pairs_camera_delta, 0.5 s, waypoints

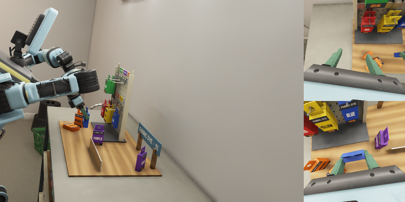R -359 80 1600, 38 84 40, 39 25 -89, 55. L -438 -71 1796, 34 84 42, 14 39 -91, 72. Base. Camera 1420, 17 -97 -19

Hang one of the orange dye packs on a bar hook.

R: position x=+88 y=-9 z=+24 rotation rx=-0.5 ry=+2.3 rz=+0.3 grip=-3 | L: position x=-3 y=+14 z=-9 rotation rx=+4.0 ry=+19.1 rz=+9.3
